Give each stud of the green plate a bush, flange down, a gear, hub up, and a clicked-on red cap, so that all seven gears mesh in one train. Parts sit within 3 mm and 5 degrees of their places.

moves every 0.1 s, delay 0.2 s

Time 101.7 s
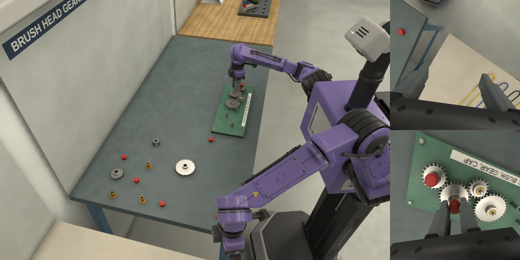C545 R554750578500600500528500404021e634715564 L522708339500600500514500401094e594623369

hold
R501503500
R501506500
R501509499
R500510500
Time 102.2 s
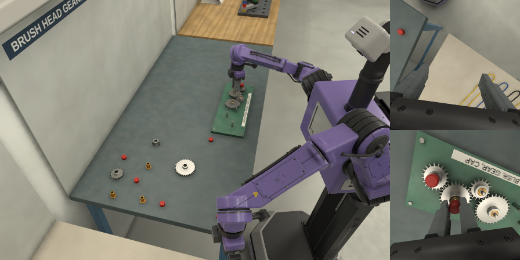C545 R554751578500600500528500404021e634715564 L522708339500600500514500401094e594622369

R500509500
R500508500
R501506500
hold
R501503500
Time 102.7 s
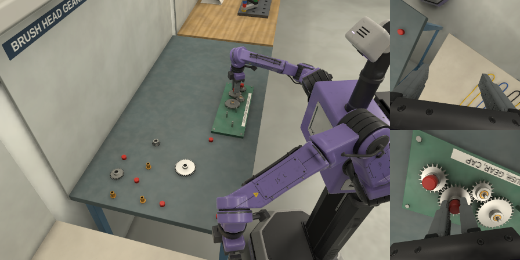C545 R554754578499600500528501404021e634717563 L522708339500600500514500401094e594622369

R500498500
R500497500
hold
hold
hold
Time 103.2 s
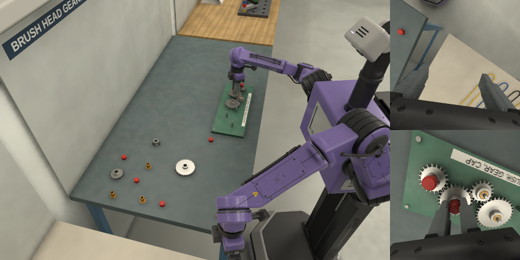C545 R554754578500600500528500404021e635716563 L522708340500600500514500401094e594622369

R500499499
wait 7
R500500500500500500519
hold
hold
hold
R500497499
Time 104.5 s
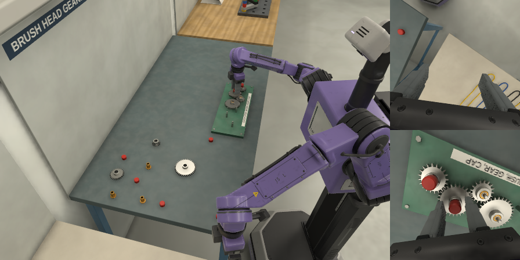C545 R554754578500600500528500404040e635716563 L522708339500600500514500401094e594622369

R500487497
R499478491
R496475475
R493480458e495485507
R490489445e491487506
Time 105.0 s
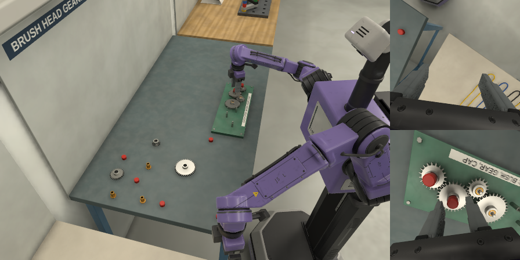C545 R553748575500600500528500404040e634712565 L522708339500600500514500401094e594622369

R489496440e487488506
R488499438499499500500
R488500437
R489500437499499500500
R489500436
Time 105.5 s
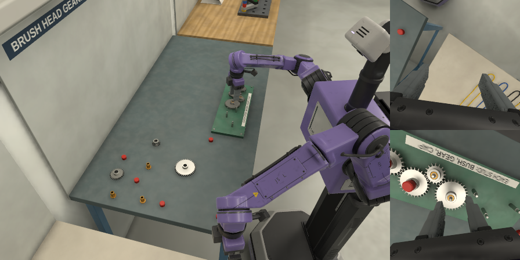C545 R548745548500600500529500404040e628705569 L522708339500600500514500401094e594622369

R489500436499499500500
R488500437
R488500438499499501500
R488499438
R488499437499499501500
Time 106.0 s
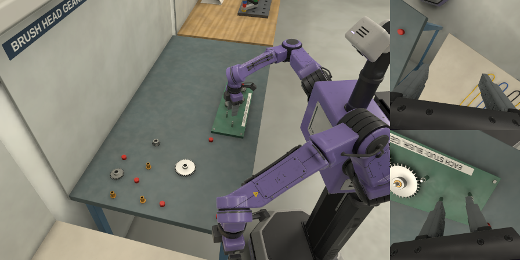C545 R543745519501600501530501405040e609683570 L522708339500600500514500401094e594622369

R488499437
R488500437
R488500437
R488500437499499501500e453478454
R488499436e457485452
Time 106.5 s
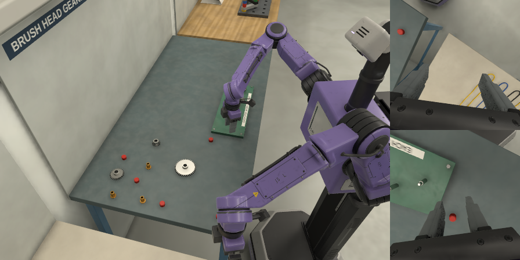C545 R539745494500600501531501405040e588662558 L522708339500600500514500401094e594622369

R488500436498499500500e461490451
R488499436498499500500e465492448
R488499437e469495447
R488499437499499501500e473499446
R487500437e477502446
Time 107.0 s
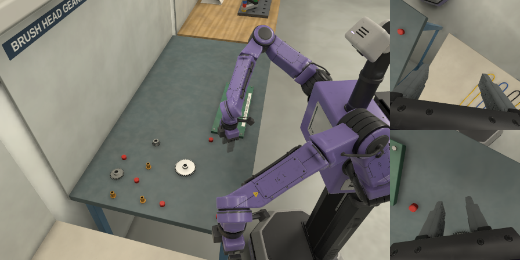C545 R533745462501600501532501405040e565654530 L522708339500600500514500401094e594622369

R487500436499499501500e480505445
R487499436e484508445
R488499437499499501500e487511445
R488499437e491513445
R487500437499499501500e495515443
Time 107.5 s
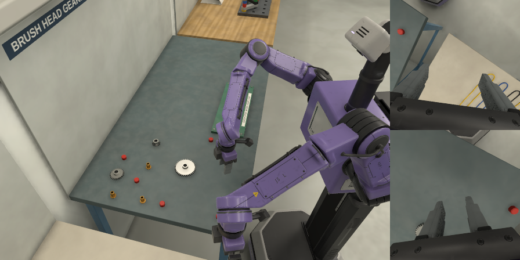C545 R528745434501600501533501406040e556656504 L522708339500600500514500401094e594622369

R487502437e498520441
R487506438e502525442
R488512441e506530443
R490518448499499501500e509534447
R493522464
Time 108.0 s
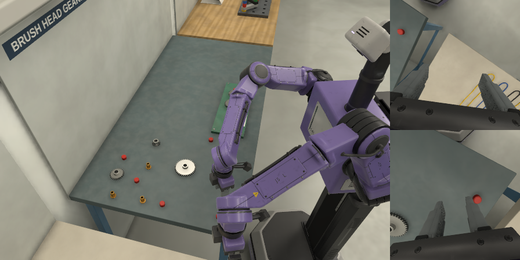C545 R523747405501600501534500406040e556667478 L522708339500600500514500401094e594622369

R495521480
R496514493
R497506498
R498501500
hold
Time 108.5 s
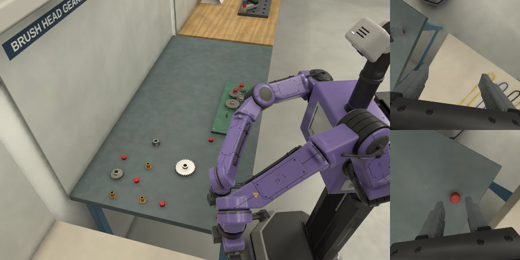C545 R521755395501600500535500406040e558676466 L522708339500600500514500401094e594622369

hold
R500510500
R500519500500500501500
R501526500
R501524500
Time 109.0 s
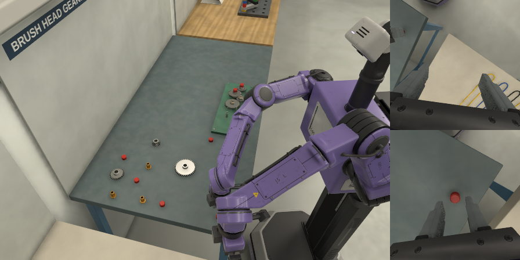C545 R521758395500600500535500406040e559678466 L522708339500600500514500401094e594622369

R501517500
hold
hold
R500499500500500500460
hold
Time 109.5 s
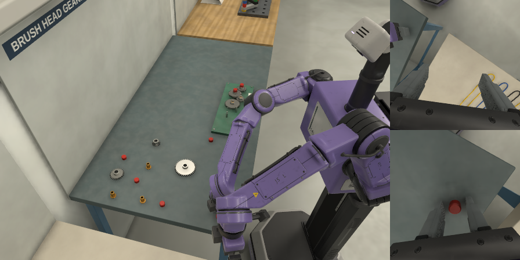C545 R521765395500600500535500406040e559681465 L522708339500600500514500401094e594622369

hold
hold
hold
hold
hold
hold
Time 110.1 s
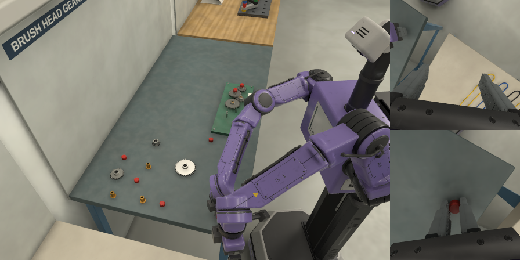C545 R521765395500600500535500406021e559681465 L522708339500600500514500401094e594622369

R500498501
R500489502
R501477505e496485511
R502464515e493473524
R505457528
R507459543
R509466553
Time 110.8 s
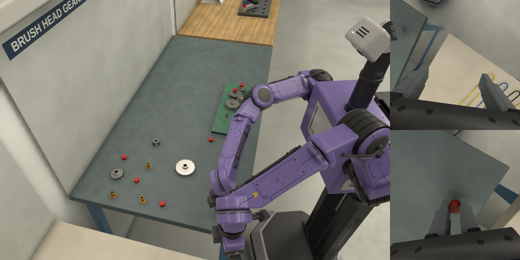C545 R522756398499600500535500406021e557672472 L522708339500600500514500401094e594622369

R510476560e498467559
R511484563e501475561
R512492564e504482561
R512497565e508485559
R512500566e511489558
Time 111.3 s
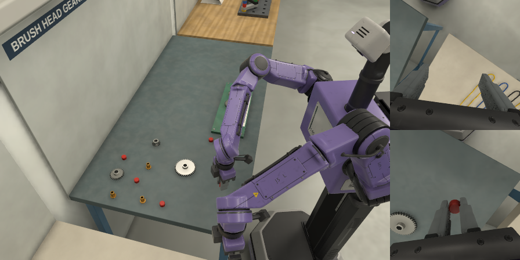C545 R526743423499600499535500406021e556657499 L522708339500600500514500401094e594623369

R511501566e515492558
R511501566e519495558
R512501566e523499557
R512501566e527502557
R511501566e532505557
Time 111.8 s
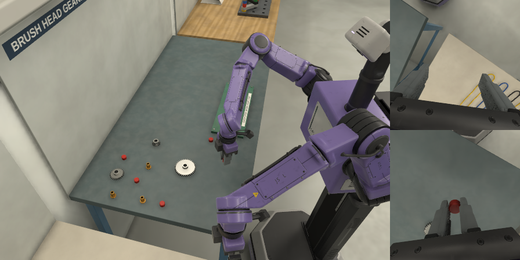C545 R531743453499600499535500406021e563653526 L522708339500600500514500401094e594622369

R511500566e536509555
R511500566e540513553
R512501566e544518551
R512501566e548524548
R512501566e551531544
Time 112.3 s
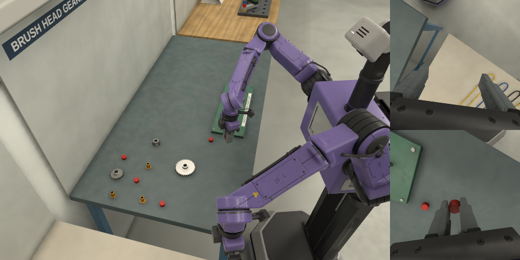C545 R536742482499600499535500406021e580658551 L522708339500600500514500401094e594622369

R512501566
R512501566
R512501566
R512501565
R512502565
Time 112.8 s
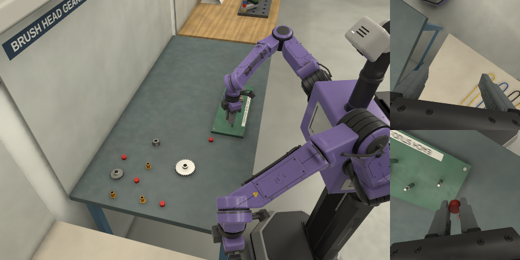C545 R541742512499600499535499406021e606678569 L522708339500600500514500401094e594622369

R512503565
R512503565
R512507564
R511512559
R508519544
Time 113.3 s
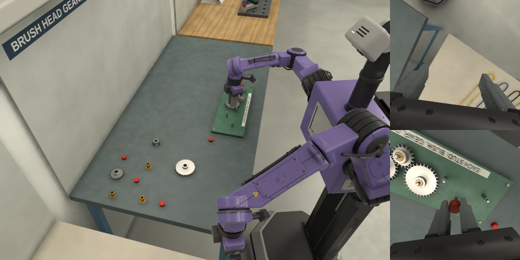C545 R545743538499600499535499406021e623701570 L522708339500600500514500401094e594622369

R505522526
R502517512
R501508504
hold
hold
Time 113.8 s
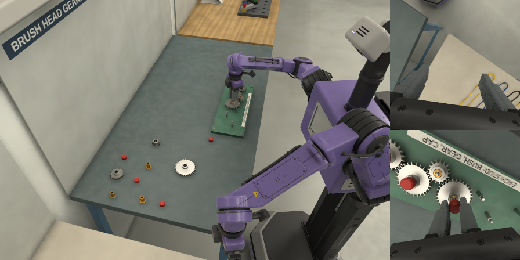C545 R548750556499600500535500406021e630710566 L522708339500600500514500401094e594622369

hold
R500503500
R500506500
R501510499
R501511499
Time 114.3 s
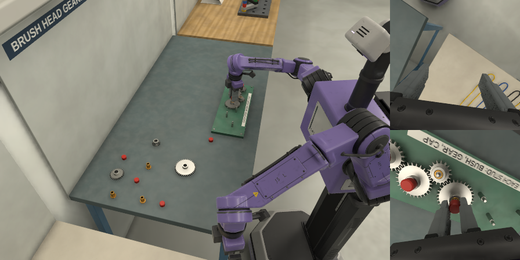C545 R548751556500600500535500406021e630711566 L522708339500600500514500401094e594622369

R500510500e501507497
R500508500e500506498
R501506500e500505498
R501507500
R501502500
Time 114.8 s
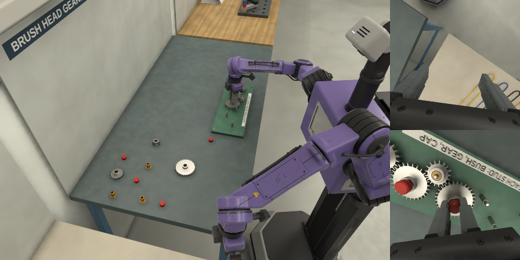C545 R548754556499600501535501406021e631713566 L522708339500600500514500401094e594622369

R501498500
hold
hold
R501497500
hold
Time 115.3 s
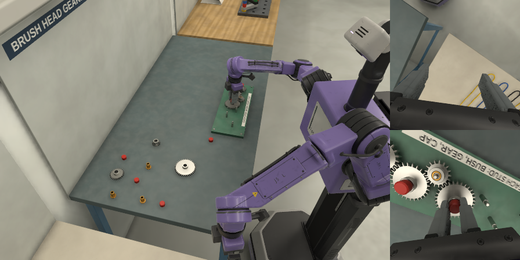C545 R548754556499600500535500406021e631712566 L521708339500600500514500401094e594622369

hold
R501499500
hold
hold
hold
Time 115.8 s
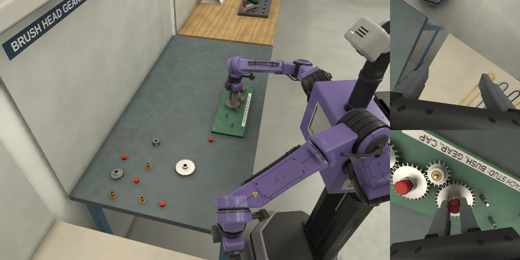C545 R548754556499600500535500406021e631712566 L522708339500600500514500401094e594622369

R500500500
hold
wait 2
R501500500500500500519
hold
hold
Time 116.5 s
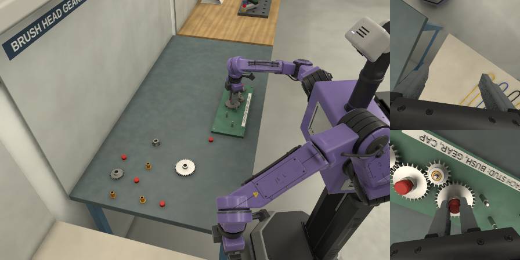C545 R548754556500600500535500406021e631712566 L522708339500600500514500401094e594622369

hold
hold
R500492500
R500481500499501500500
R499465499499504500500
R498452499500507500510
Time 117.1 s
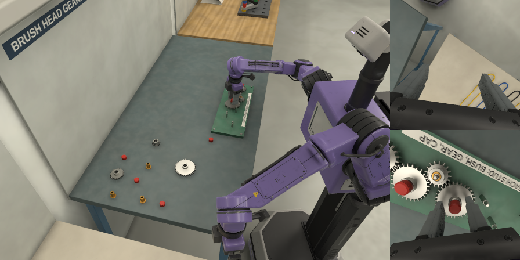C545 R548753556499600500535500406040e631711566 L522708339500600500514500401094e594622369

R496443498500510499500e487471510
R496441497500512499500
R496450497500512499500
R497466498500509499500
R498482499500506500500
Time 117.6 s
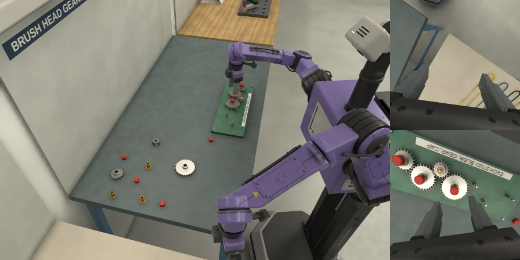C545 R547730556499600500522500402050e626699570 L522708339500600500514500401094e594622369

R499492500
R500498500500501500500
R500500500
hold
hold
